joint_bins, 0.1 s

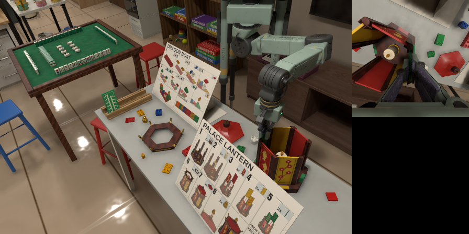R joints -64 104 82 90 76 98 -11, 738 163 172, 0 0 -100, -29 -96 0, 3. Torso joints 600. Base. Camera 1478 184 891, -68 -34 -65, -36 93 -11

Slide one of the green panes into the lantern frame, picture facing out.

128 127 129 129 129 127 128 0 128 128 128 128
